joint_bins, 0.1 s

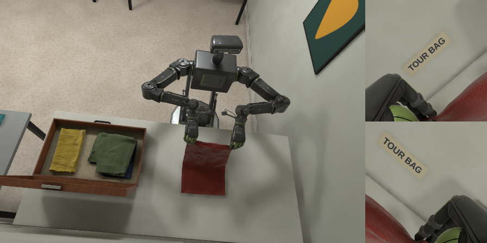R joints 101 39 -82 111 46 -80 69, 567 -118 286, 40 -1 -91, 91 6 40, 0, tips 11 37 124, 22 50 126, 3 51 127, -13 47 122, -27 49 109. L joints 105 41 -86 111 49 -75 68, 569 121 288, 40 -1 -92, -91 10 -40, 0, tips 17 -38 125, 22 -53 127, 4 -52 126, -13 -47 122, -27 -49 109. Torso joints 353. Base. Camera 1047 -262 1516, -44 6 -90, -8 99 10

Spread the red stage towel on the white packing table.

127 129 128 131 127 127 130 0 128 128 128 128 128 128 128 128 128 128 128 128 128 128 128 127 129 128 131 127 127 130 0 128 128 128 128 128 128 128 128 128 128 128 128 128 128 128 128 128 128 128
